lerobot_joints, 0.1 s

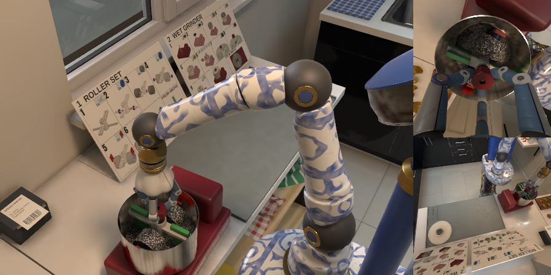R joints 21 15 45 110 -11 60 -151, 434 132 1084, -1 2 -100, -100 0 1, 32, tips 0 -23 145, 21 12 145, -21 12 146. Torso joints 589. Base. Camera -41 657 1961, 40 -62 -67, -84 -55 1
{"j1.pos": 20.8, "j2.pos": 15.4, "j3.pos": 45.5, "j4.pos": 109.8, "j5.pos": -10.8, "j6.pos": 59.9, "j7.pos": -150.9, "grip.pos": 22, "thumb_x.pos": 0.0, "thumb_y.pos": -23.3, "thumb_z.pos": 145.4, "index_x.pos": 20.9, "index_y.pos": 12.1, "index_z.pos": 145.5, "middle_x.pos": -21.3, "middle_y.pos": 11.7, "middle_z.pos": 145.7, "t1.pos": 588.8, "forward.pos": 0.0, "left.pos": 0.0, "turn_left.pos": 0.0}

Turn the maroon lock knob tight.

{"j1.pos": 20.9, "j2.pos": 15.4, "j3.pos": 45.5, "j4.pos": 109.7, "j5.pos": -10.7, "j6.pos": 60.0, "j7.pos": -151.0, "grip.pos": 12, "thumb_x.pos": 0.0, "thumb_y.pos": -7.1, "thumb_z.pos": 137.6, "index_x.pos": -1.0, "index_y.pos": -0.4, "index_z.pos": 132.5, "middle_x.pos": 2.3, "middle_y.pos": -1.0, "middle_z.pos": 132.0, "t1.pos": 588.8, "forward.pos": 0.2, "left.pos": 0.1, "turn_left.pos": 0.0}
